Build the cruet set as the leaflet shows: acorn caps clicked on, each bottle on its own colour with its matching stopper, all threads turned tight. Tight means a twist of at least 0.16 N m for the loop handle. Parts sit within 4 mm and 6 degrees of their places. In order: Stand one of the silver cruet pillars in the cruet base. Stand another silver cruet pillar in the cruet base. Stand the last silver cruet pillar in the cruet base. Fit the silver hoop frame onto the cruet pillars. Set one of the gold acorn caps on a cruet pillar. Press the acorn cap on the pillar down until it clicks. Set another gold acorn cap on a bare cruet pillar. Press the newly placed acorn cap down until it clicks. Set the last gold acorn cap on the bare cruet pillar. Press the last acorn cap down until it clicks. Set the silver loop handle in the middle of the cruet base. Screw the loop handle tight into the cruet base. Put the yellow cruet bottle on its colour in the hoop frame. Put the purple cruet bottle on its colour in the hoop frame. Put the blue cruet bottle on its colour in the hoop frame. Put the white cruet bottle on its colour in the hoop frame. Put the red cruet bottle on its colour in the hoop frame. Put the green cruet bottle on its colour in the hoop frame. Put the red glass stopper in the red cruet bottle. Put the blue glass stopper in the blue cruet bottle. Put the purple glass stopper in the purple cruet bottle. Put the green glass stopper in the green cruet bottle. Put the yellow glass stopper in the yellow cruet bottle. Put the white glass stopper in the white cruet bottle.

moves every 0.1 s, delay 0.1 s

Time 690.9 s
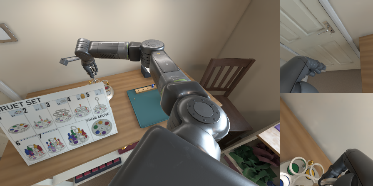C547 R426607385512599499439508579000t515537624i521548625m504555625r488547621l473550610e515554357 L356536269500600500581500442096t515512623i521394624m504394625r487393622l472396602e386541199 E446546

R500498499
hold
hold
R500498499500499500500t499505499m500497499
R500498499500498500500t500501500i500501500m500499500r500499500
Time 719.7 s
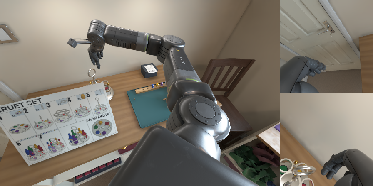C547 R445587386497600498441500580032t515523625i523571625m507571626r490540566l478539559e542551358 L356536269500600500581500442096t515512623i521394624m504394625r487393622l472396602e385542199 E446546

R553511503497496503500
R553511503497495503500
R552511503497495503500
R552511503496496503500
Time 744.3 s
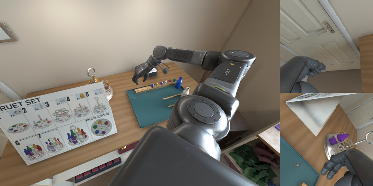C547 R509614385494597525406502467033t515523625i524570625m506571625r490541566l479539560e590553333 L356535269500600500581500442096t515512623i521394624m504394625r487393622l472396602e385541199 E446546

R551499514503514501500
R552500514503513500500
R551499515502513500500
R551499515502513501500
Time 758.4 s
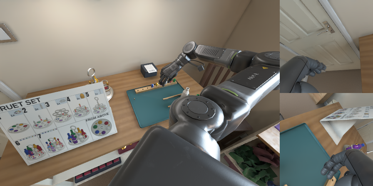C547 R546610377488598517416500445033t515523625i524571625m507571625r490540566l479539559e601545318 L356535269500600500581500442096t515512623i521394624m504394625r487393622l472396602e385541199 E446546

R554504502499500499500
R554504502499500499500
R551505501
R543508501499499499500
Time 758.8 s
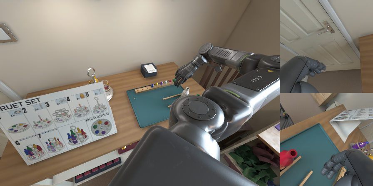C547 R572613378489598515416499445033t515523625i524570625m507571625r490540566l479539559e603546314 L356535269500600500581500442096t515512623i521394624m504394625r487393622l472396602e385541199 E446546

R532510501
R517507501
hold
hold
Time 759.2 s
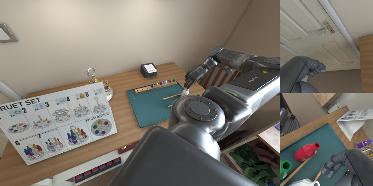C547 R584616378489598514417499444033t515523625i524570625m507571625r490540566l479539559e602548316 L356535269500600500581500442096t515512623i521394624m504394625r487393622l472396602e384541199 E446546

hold
hold
hold
R498499500
hold
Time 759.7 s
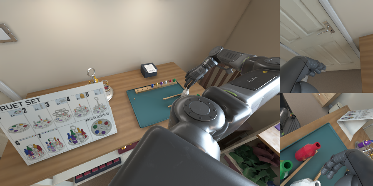C547 R584616378489598515417499444033t515523625i524570625m507571625r490540566l479539559e602547316 L356535269500600500581500442096t515512623i521394624m504394625r487393622l472396602e385541199 E446546

R498499500
hold
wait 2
R499507499500501499500
R499515499
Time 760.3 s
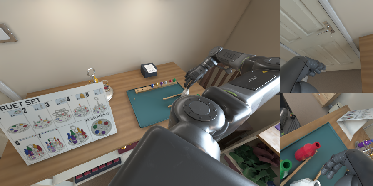C547 R584617379490598515417499445033t515523625i524570625m507571625r490540566l479539559e602548316 L356535269500600500581500442096t515512623i521394624m504394625r487393622l472396602e385541199 E446546

R499518499
R499516499501500500500
R499509499
R499502499
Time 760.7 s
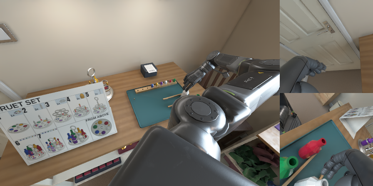C547 R584624378490598515416500445033t515523625i524571625m507571625r490540566l479539559e602550317 L356535269500600500581500442096t515512623i521394624m504394625r487393622l472396602e385541199 E446546

hold
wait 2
Rt500505499i500498500m500497500
Rt500507499i500496500m500495500
Rm500495500
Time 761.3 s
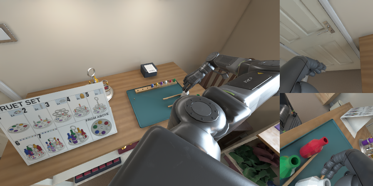C547 R584625378490598515416500445029t515525624i524569625m507569625r490540566l479539559e602550317 L356535269500600500581500442096t515512623i521394624m504394625r487393622l472396602e385541199 E446546

Rt500504500i500496500m500495500
Rt500503500i500496500m500495500
Rt500503500i500496500m500495500
Rt500503500i500496500m500495500
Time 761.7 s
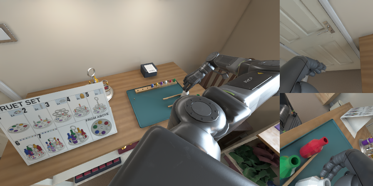C547 R584624378490598515416500445019t515530624i524565625m507563625r490540566l479539559e602550317 L356535269500600500581500442096t515512623i521394624m504394625r487393622l472396602e385541199 E446546

Rt500498500i500496500m500499500
Ri500496500
Ri500496500
Ri500495500
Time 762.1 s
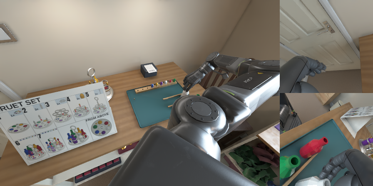C547 R584624378490598515416500445017t515528624i524560625m507561626r490540566l479539559e602550317 L356535269500600500581500442096t515512623i521394624m504394625r487393622l472396602e385541199 E446546

Rt500504499i500499499m500498499
Rt500508499i499499499m500496499r500500498l500500498
Rt500507499m500497499r500500497
Ri499498499r500500497l500500497
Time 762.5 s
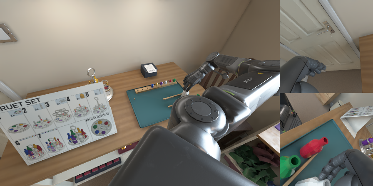C547 R584624378490598515416500445015t515529624i524559625m507560625r490540566l479539559e602550317 L356535269500600500581500442096t515512623i521394624m504394625r487393622l472396602e385541199 E446546

R499497499t501506498i500497499m499496498r500500497
R497494500t501507498r500500497l501501498
R487486500500499499500r500500497l501501498
R473479500500498499500t500508498i499496499m500496498r500500497l500501498
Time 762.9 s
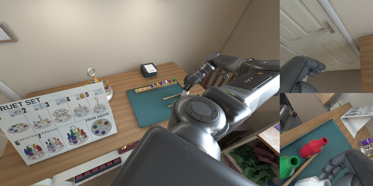C547 R584624378490598515416500445014t515530624i524558625m506560625r490540562l479540556e602550317 L356535269500600500581500442096t515512623i521394624m504394625r487393622l472396602e385541199 E446546

R459481501500497500500l500500498
R450487502500495500500t500509498m500495498r500501497l500500498
R445490503499494500500t501510497i499496499l500501498
R444491503499494500500t501511497m500494498l500501498
